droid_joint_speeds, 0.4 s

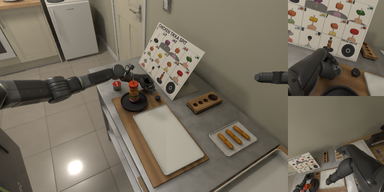R joints 91 56 -42 98 -98 90 -84, 505 -258 504, 28 77 -57, 81 -51 -29, 96, tips 15 -12 123, 21 106 124, 4 106 125, -13 107 122, -28 104 102. L joints 45 27 -30 45 85 -38 7, 676 251 30, 20 -74 -64, -96 -26 0, 3, tips 15 -32 124, 16 -57 125, 6 -43 71, -10 -40 63, -21 -39 57. Torso joints 390. Camera 189 -271 675, 45 55 -70, 78 -62 2

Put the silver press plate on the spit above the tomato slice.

[0.00, 0.00, 0.00, 0.00, 0.00, 0.00, 0.00, 0.00, 0.000, 0.000, 0.000, 0.000, 0.000, 0.000, 0.000, 0.000, 0.000, 0.000, 0.000, 0.000, 0.000, 0.000, 0.000, 0.03, 0.16, -0.07, 0.35, -0.18, -0.10, 0.42, 1.00, -0.001, 0.018, 0.005, -0.003, -0.015, 0.006, 0.000, 0.000, -0.009, 0.000, 0.000, -0.007, -0.001, -0.001, -0.008, 0.000]
